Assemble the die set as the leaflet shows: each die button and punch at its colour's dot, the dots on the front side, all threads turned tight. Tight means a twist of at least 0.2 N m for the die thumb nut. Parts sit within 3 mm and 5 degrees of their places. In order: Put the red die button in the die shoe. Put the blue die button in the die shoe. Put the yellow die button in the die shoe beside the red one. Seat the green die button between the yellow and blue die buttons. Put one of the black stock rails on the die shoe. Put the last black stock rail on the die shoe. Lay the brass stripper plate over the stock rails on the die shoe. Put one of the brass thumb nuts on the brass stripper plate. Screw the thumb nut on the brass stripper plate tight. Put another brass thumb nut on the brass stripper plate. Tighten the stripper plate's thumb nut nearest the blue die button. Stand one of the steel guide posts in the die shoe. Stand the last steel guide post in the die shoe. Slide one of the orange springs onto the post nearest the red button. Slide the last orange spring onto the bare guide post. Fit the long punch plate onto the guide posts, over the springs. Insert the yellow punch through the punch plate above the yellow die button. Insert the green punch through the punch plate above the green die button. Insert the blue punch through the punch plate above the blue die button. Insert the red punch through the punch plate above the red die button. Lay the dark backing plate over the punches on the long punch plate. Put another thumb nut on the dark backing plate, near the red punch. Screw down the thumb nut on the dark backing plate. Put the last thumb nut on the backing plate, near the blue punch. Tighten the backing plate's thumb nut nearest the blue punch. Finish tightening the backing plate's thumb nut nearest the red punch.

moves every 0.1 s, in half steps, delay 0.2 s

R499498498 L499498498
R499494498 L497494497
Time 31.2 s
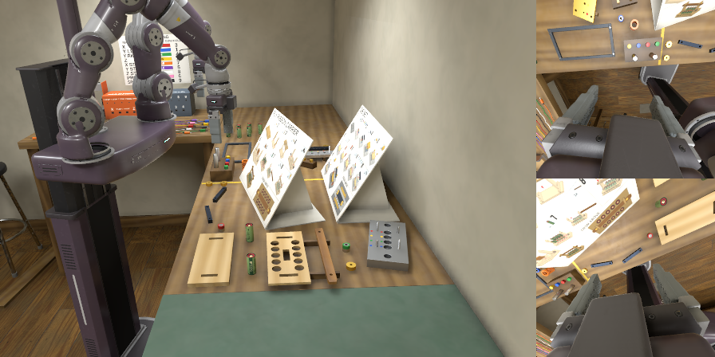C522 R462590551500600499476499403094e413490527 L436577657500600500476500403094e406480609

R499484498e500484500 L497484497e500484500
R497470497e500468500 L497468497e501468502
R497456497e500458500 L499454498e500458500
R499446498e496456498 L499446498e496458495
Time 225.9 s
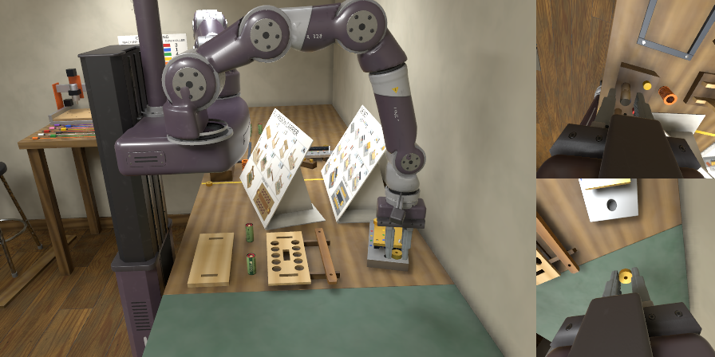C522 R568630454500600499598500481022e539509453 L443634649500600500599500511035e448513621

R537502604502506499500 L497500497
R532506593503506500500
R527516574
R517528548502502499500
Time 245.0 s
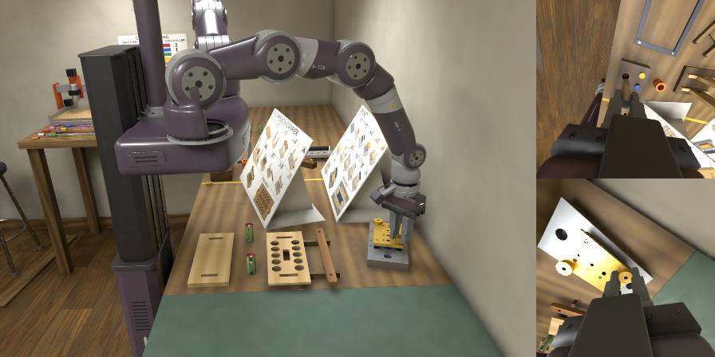C522 R579642484500600500545500411023e539528473 L443617649500600501599500511017e449499616

R500500497501614502500
R499500496501616502500
R499500496500616500500
R499500496500616500500
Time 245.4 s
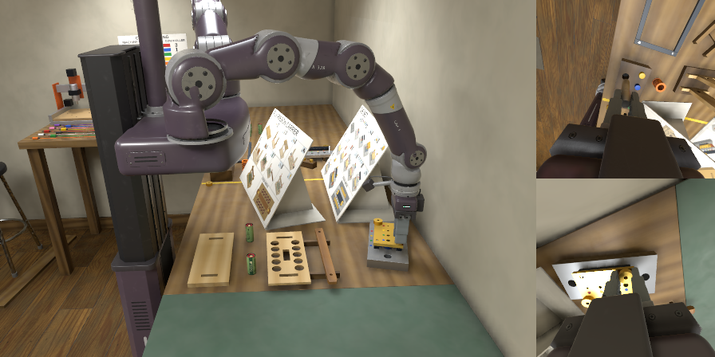C522 R579642484500600500463500407023e539529472 L443617649500600501599500511017e449499616

R499498496500616500500
R499498496500616500500
R499500496500614500500
R497500497500616500500
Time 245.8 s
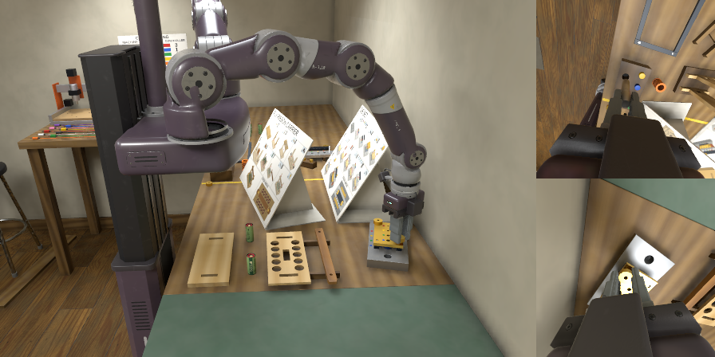C522 R579642484500600500405500468023e539529472 L443617649500600501599500511017e449499616

R497500497500608500508
R497500497500568500500
hold
hold
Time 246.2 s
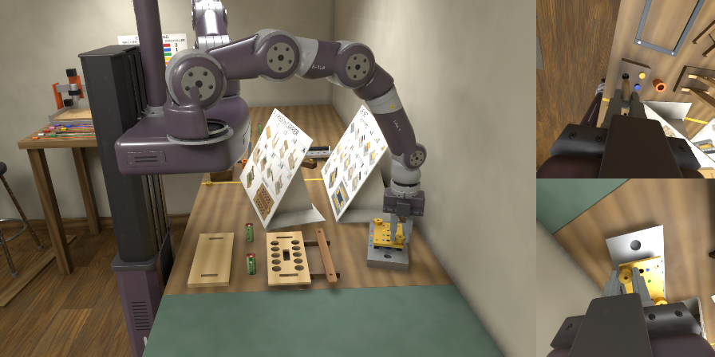C522 R579642484500600500408500538031e539529472 L443617649500600501599500511017e449499616

R499496498500492500500
R499496498500452500500
R499498498502408499500
R499500498502388499500
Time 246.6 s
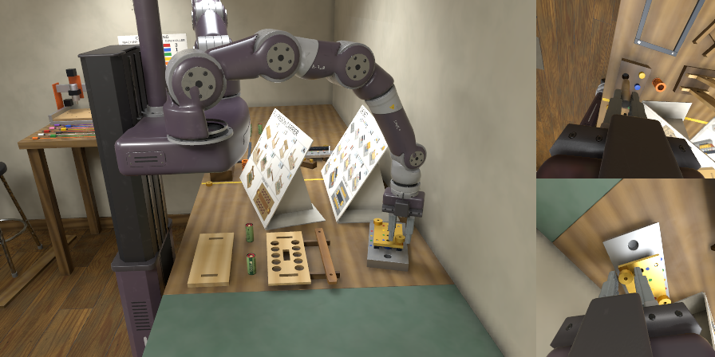C522 R579642484500600500404500526031e539529472 L443617649500600501599500511017e449499616

R499498496500386500500
R497498497500384500500
R499498498500384500500
R499500498499386498500
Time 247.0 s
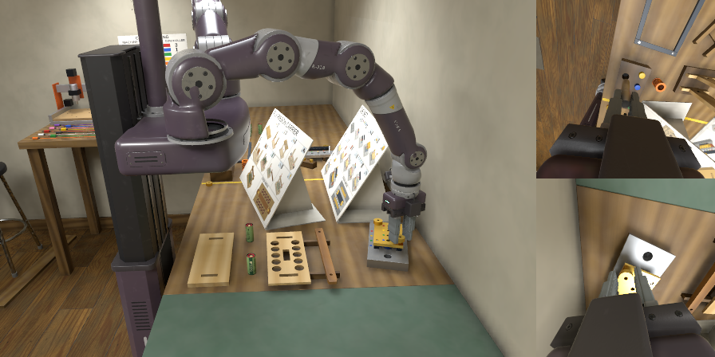C522 R579642484500600500416500445031e539529472 L443617649500600501599500511017e449499616

R497500497500384500500
R497498497500384500500
R499498498502384499500
R499498498502384499500
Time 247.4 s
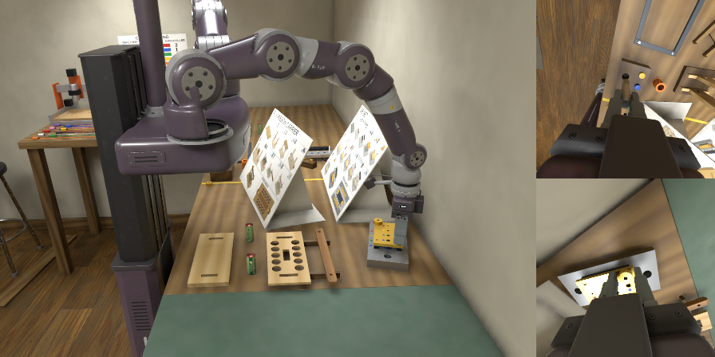C522 R579642484500600500487500401031e539529472 L443617649500600501599500511017e449499616

R497498497499386498500
R499498498499386498500
R499498498500386500500e505496503 Le500502500
R499500498500386500500
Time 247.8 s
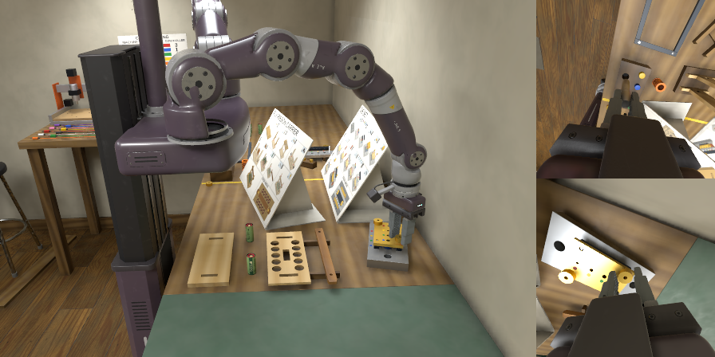C522 R579642484500600500567500425031e539529472 L443617649500600501599500511017e449499616

R497500497499384498500
R499498498500384497500
R499498498502384499500
R499498498500386500500
